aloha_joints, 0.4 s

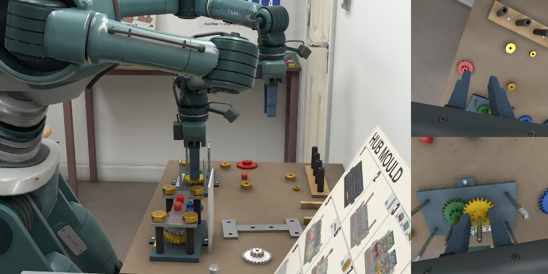R joints 79 3 -107 103 -105 76 -76, 308 59 38, 0 0 -100, -2 -100 0, 28. L joints 91 36 -96 94 -90 84 -121, 491 158 150, 0 0 -100, 2 -100 0, 28. Torso joints 392. Base. Camera 248 -1188 485, 6 96 -28, 100 -7 -1
[1.584, 0.635, -1.679, 1.633, -1.571, 1.470, -2.120, 0.25, 1.383, 0.057, -1.860, 1.797, -1.830, 1.327, -1.320, 0.25, 0.392, 0.000, 0.000, 0.000]

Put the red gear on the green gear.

[1.583, 0.637, -1.680, 1.637, -1.573, 1.468, -2.118, 0.31, 1.467, 0.076, -1.776, 1.862, -1.736, 1.398, -1.309, 0.25, 0.392, 0.000, 0.000, 0.000]
